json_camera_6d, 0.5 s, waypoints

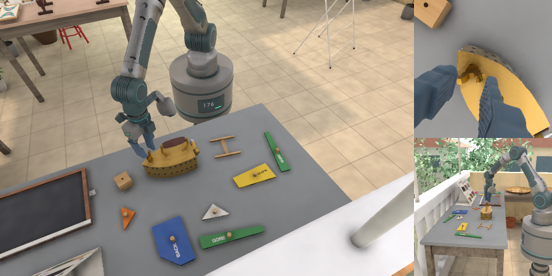R -204 32 850, 4 66 75, 52 -66 55, 29. Base. Camera 793, -4 -66 -75
{"arm": {"position": [-0.204, 0.032, 0.850], "rotation": [-0.855, -0.363, 0.370, 0.517, -0.658, 0.548], "gripper": 0.029}, "base": [0.000, 0.000, 0.000]}

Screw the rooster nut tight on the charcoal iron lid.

{"arm": {"position": [-0.220, 0.034, 0.852], "rotation": [-0.804, 0.472, -0.362, -0.593, -0.590, 0.547], "gripper": 0.029}, "base": [0.000, 0.000, 0.000]}
